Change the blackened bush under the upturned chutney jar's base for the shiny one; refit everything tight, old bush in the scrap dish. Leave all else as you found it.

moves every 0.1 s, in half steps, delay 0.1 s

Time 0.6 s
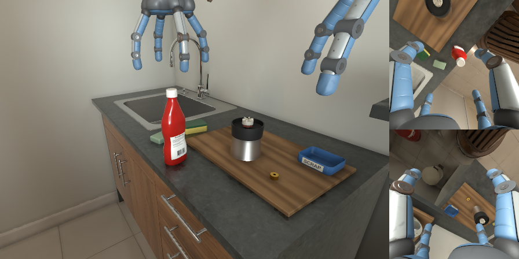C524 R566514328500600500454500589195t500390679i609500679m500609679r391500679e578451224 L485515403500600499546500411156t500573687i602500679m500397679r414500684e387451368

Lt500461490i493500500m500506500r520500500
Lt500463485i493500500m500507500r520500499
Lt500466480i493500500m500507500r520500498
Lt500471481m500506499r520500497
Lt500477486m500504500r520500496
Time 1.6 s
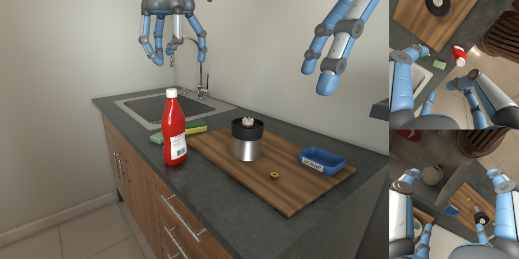C524 R566514328500600500454500589195t500390679i609500679m500609679r391500679e578451224 L485515403500600499546500411056t500486651i590500679m500410679r470500677e387451368

Lt500485475r516500490
Lt500490485r516500490
Lt500496490r515500489
Lt500499495r514500488
Lt500500496r514500488
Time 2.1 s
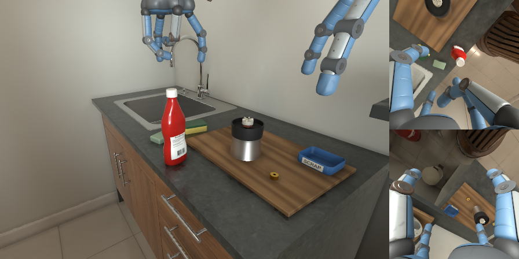C524 R566514328500600500454500589195t500390679i609500679m500609679r391500679e578451224 L485514403500600499546500411036t500466625i590500679m500410679r497500661e387451368

Lr513500487 B500503500
Lr512500486 B500507501
Lr511500486 B500512502
Lr510500485 B500517503
Lr509500485 B500522504
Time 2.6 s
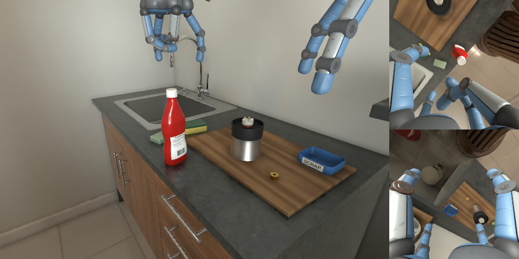C524 R565514330500600500454500589195t500390679i609500679m500609679r391500679e577451227 L483514405500600500546500411036t500466621i590500679m500410679r513500644e385451370

Lr509500485 B500526505
Lr509500485 B500530506
Lr508500485 B499534506
Lr508500485 B499538506
Lr508500485 B500541507
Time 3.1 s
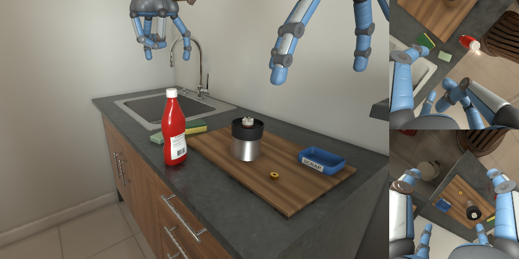C524 R556514346500600500452500588195t500390679i609500679m500609679r391500679e570451243 L473514419500600500548500412035t500464618i590500679m500410679r519500636e375451382

Lr508501485 B500544508
B499547508
B499549509
B500551509
Lr508501485 B500553509
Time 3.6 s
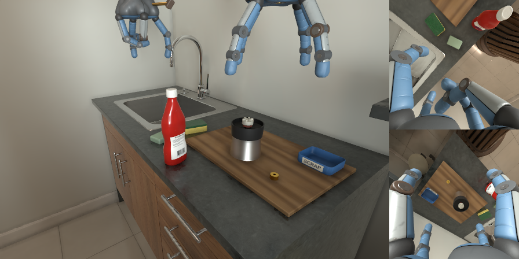C524 R538514374500600500449500586195t500390679i609500679m500609679r391500679e555451275 L453514445500600499551500414034t500464616i590500679m500410679r519499635e355451406

Lr507501485 B499554509
B499555510
B500555510
B500555510
B499555510
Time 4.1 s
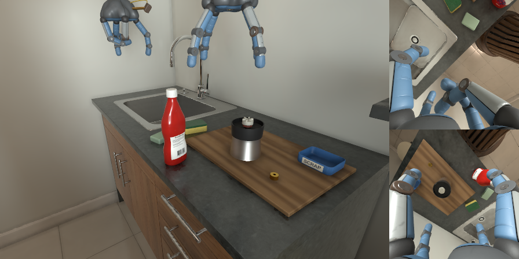C524 R520513401500600500446500584195t500390679i609500679m500609679r391500679e542451299 L433514469500600499554500416034t500464614i590500679m500410679r520499634e338451425

B499554509
B500552509
B500550509
Lr506501486 B499549509
B499546508
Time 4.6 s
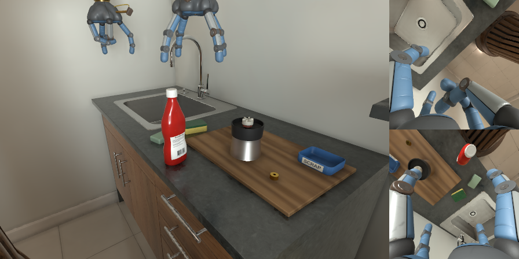C524 R498514432500600500443500582195t500390679i609500679m500609679r391500679e522451333 L408514496500600499557499418034t500464615i590500679m500410679r520499633e313451451

B500543508
B500540507
B499537506
B499533506
B500529505
